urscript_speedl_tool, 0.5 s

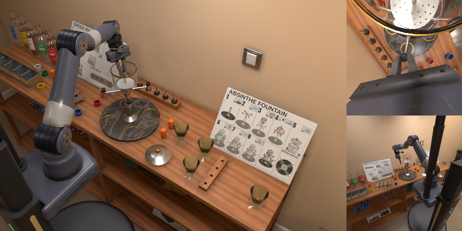R -254 1049 1364, 17 97 -20, -77 0 -63, 19. Base. Camera 1290, 0 71 71, 100 0 0

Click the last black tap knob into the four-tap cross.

speedl(in_tool([-0.006, 0.000, 0.028, 0.00, 0.00, 0.00]), a=5)
rq_move(255)
set_base([0.000, 0.000, 0.000])
